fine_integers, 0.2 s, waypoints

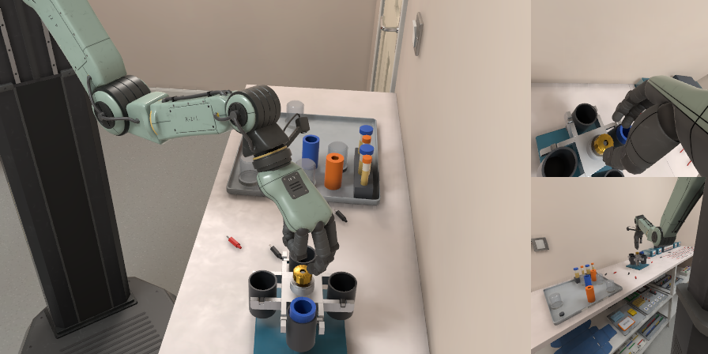R 736 226 195, 0 0 -100, 100 6 0, 45, tips 19 25 149, 31 88 150, 8 89 150, -13 49 80. Base. Camera 1317 -233 883, -68 44 -58, 54 84 0
73632,22603,19450,-21522,-22864,12,4471,1926,2462,14908,3053,8829,15041,801,8858,15012,-1327,4868,7988,0,0,0

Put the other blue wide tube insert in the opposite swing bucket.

69638,25827,18631,-21497,-22849,40,5474,1932,1869,14892,3052,9295,15037,799,9307,15009,-1326,4876,7989,-1,0,-1
